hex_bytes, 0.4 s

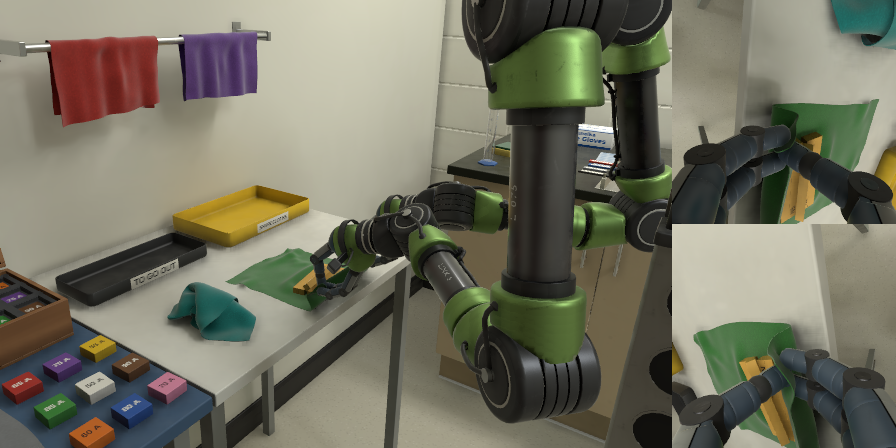R 79 496 1074, -45 84 31, 61 54 -58, 0, tips 0 -3 142, 12 6 145, -12 6 145. L -11 496 937, -44 84 31, -73 -54 42, 0, tips 0 4 141, 12 -4 143, -12 -5 145. Base. Camera 549, 1 37 93, 100 -2 0

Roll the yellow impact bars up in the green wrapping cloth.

7D268D8635F98327A1FFF8008008008008008008008008007F697885E9F382F84BFFF80080080080080C7FF800800800800800800
